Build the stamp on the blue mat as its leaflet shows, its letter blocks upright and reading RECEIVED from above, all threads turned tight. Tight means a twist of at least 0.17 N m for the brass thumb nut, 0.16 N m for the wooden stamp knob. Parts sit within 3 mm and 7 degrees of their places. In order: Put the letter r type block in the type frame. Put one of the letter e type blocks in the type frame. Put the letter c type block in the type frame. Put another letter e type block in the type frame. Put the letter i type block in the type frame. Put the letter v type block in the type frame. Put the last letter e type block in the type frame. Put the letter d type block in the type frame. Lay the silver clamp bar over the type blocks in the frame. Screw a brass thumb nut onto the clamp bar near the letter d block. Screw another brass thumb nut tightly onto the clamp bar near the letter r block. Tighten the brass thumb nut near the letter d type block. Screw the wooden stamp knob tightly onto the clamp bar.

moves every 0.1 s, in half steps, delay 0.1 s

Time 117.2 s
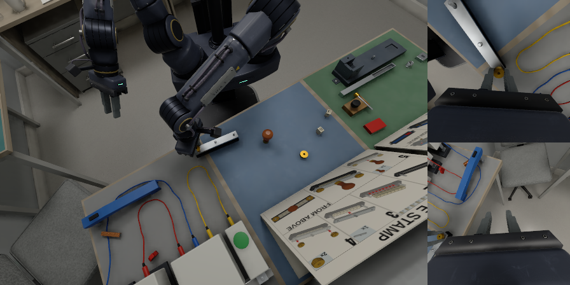C566 R402636340476580445415510551032e420550440 L466664317500600500453500412022e525581362

L502502502500616500500
L502502502500614500500
L502502502500616500500
L502502502500612500500
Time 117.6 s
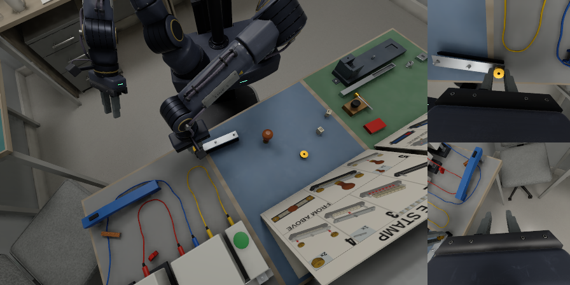C566 R402636340476580445415510551032e420550440 L466664317500600500405500468022e528584360

L502502502500614500500
L502500502500616500500e515526483
L500498502500590500500
L500498502500542500500
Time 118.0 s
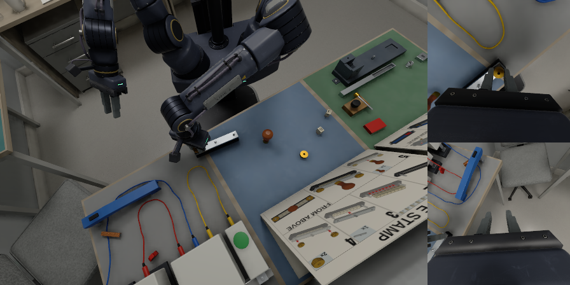C566 R402636340476580445415510551032e420550440 L466664317500600500414500550022e532588357

L500498502500512500500
hold
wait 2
L500498502500500500510
hold
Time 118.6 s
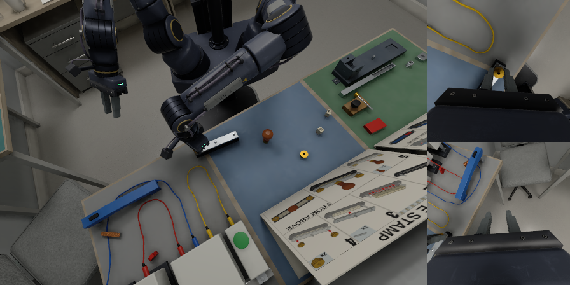C566 R402636340476580445415510551032e420550440 L466664317500600500425500566022e532589356

hold
hold
L502500502500496500500
L502500502500476500500
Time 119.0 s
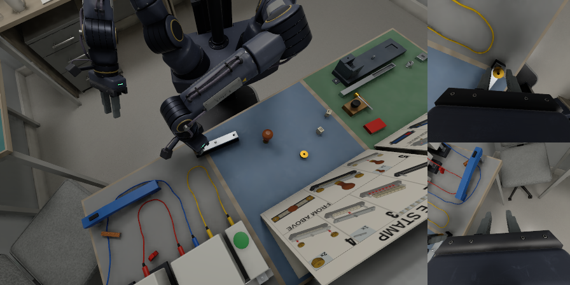C566 R402636340476580445415510551032e420550440 L466664317500600500425500566032e532589356

L502498502500452500500
L502498502500424500500
L502498502500402500500
L502498502500392500500
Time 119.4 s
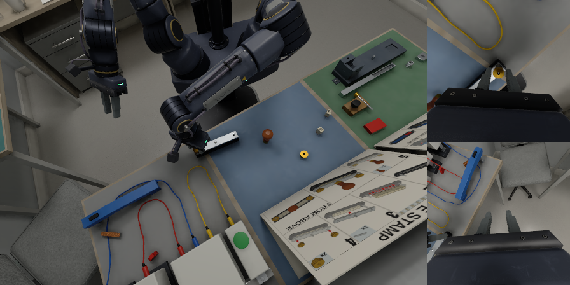C566 R402636340476580445415510551032e420550440 L466665317500600500407500536032e531588357

L502498502498390500500
L502498502498392500500
L500498502500390500500
L500498502500390500500
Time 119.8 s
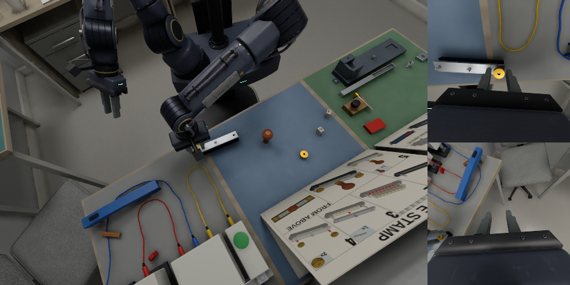C566 R402636340476580445415510551032e420550440 L466665317500600500410500457032e528583360

L500498502500390500500e489488511
L502498502500392500500
L504498502500390500500
L502498502500390500500
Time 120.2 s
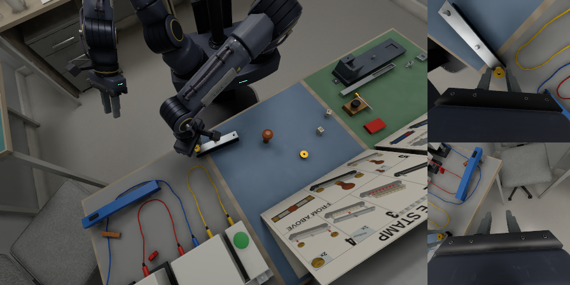C566 R402636340476580445415510551032e420550440 L466665317500600500471500404032e525580363

L500498502500390500500
L500498502498390500500
L502498502498388500500
L502498502500390502500
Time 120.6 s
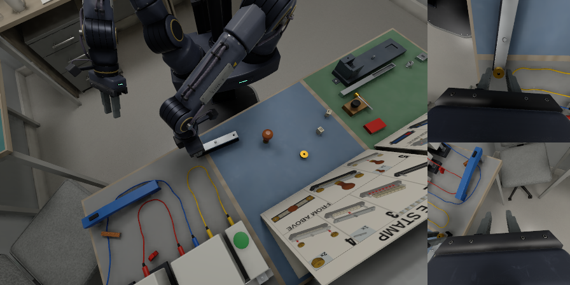C566 R402636340476580445415510551032e420550440 L466665317500600500551500414032e520577367

L502498502500392502500
L502500502500392500500
L500500504500388500500
L500498502500388500500
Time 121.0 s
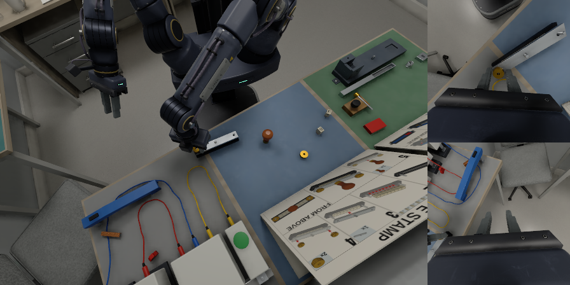C566 R402636340476580445415510551032e420550440 L466665317500600500598500478032e515575370

L502498502500390500500
L502498502500392500500
L502498502500390500500
L500498502500390500500
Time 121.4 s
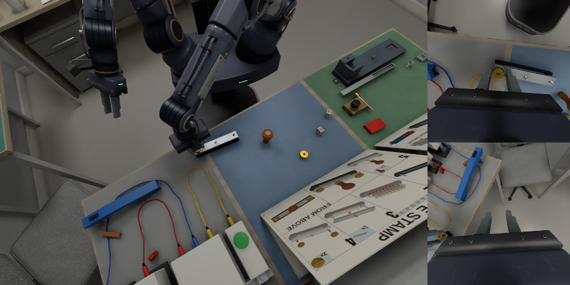C566 R402636340476580445415510551032e420550440 L466665317500600500582500558032e509574374

L500498502500390500500
L502498502498390500500
L502498502498392500500
L502500502500390500500
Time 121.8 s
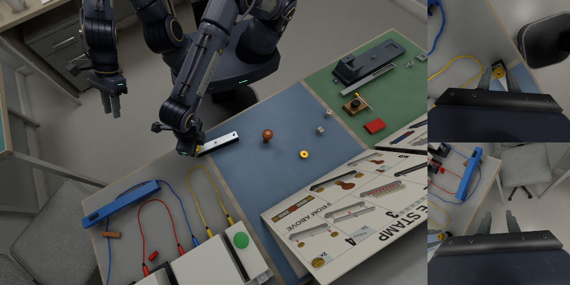C566 R402636340476580445415510551032e420550440 L466664317500600500513500599032e504573378

L500500502500396500500
L500498502500412500500
L502498504498438500500
L502498502498466500500
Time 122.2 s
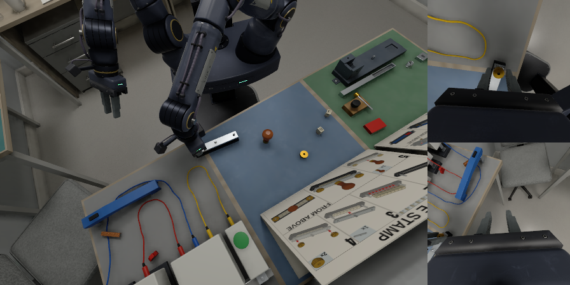C566 R402636340476580445415510551032e420550440 L466664317500600500442500581032e498574382

L502498502
hold
hold
L500498502500500500479
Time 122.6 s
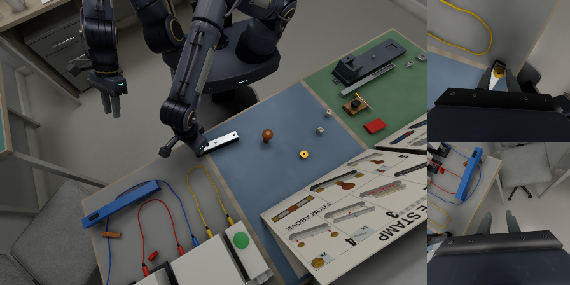C566 R402636340476580445415510551032e420550440 L466665317500600500430500572032e497574383

hold
hold
hold
hold
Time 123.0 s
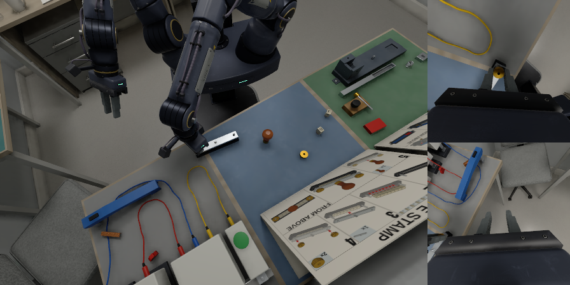C566 R402636340476580445415510551032e420550440 L466664317500600500430500571023e497574383

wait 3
L502498502500504500500
L502500502500522500500
L502502502500546500500
L502502502500576500500
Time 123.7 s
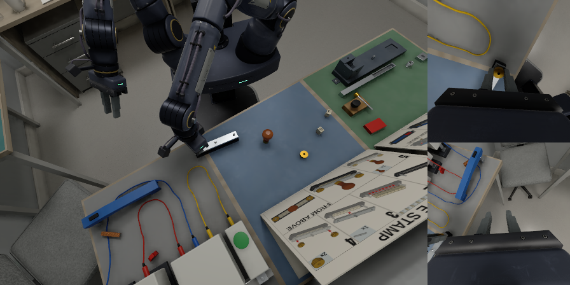C566 R402636340476580445415510551032e420550440 L466664317500600500435500576022e497574382

L502502500500602500500
L502502500500614500500
L502502500500616500500
L502502500500612500500
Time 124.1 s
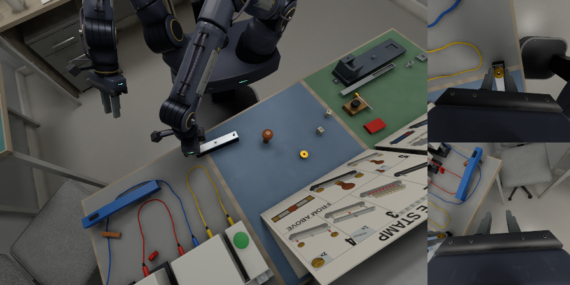C566 R402636340476580445415510551032e420550440 L466665317500600500499500600022e502573379

L502502498500610500500
L502502498500586500500
L502502498500556500500
L502502500500540500500
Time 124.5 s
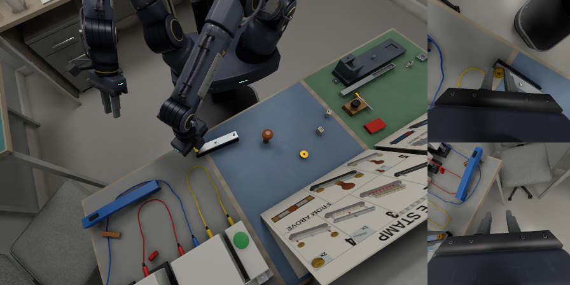C566 R402636340476580445415510551032e420550440 L466665317500600500568500573022e508574375

L500502500500538500500
L500502500500538500500
L500502500500538500500
L500502500498538500500
